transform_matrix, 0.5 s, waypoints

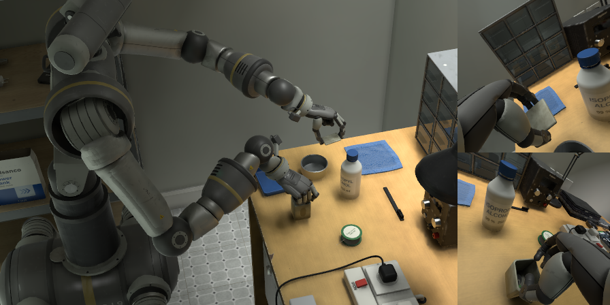R 619 -174 64, 12 14 -98, 77 -64 0, 14, tips 14 21 91, 14 58 92, 5 37 61, -9 33 54, -19 34 49. L 751 -10 112, 19 -23 -95, -98 -2 -19, 42, tips 13 -11 105, 20 -66 105, 6 -66 105, -9 -36 47, -18 -35 43. Camera 263 -1421 1352, 10 75 -65, 98 -19 -6
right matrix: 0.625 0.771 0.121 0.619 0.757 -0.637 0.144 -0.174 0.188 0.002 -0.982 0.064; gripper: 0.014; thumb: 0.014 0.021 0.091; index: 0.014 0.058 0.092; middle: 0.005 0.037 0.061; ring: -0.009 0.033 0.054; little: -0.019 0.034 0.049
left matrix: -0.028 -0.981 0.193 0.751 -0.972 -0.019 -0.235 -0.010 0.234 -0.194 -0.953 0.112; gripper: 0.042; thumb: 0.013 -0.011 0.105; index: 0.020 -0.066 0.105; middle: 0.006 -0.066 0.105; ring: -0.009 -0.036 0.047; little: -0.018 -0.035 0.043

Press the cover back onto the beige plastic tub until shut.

right matrix: 0.460 0.876 0.145 0.617 0.819 -0.482 0.311 -0.223 0.343 -0.025 -0.939 0.088; gripper: 0.015; middle: 0.005 0.037 0.062; little: -0.018 0.034 0.049
left matrix: -0.025 -0.981 0.191 0.706 -0.972 -0.021 -0.233 -0.048 0.232 -0.192 -0.954 0.102; gripper: 0.026; thumb: 0.014 -0.031 0.101; index: 0.019 -0.055 0.103; middle: 0.005 -0.056 0.103
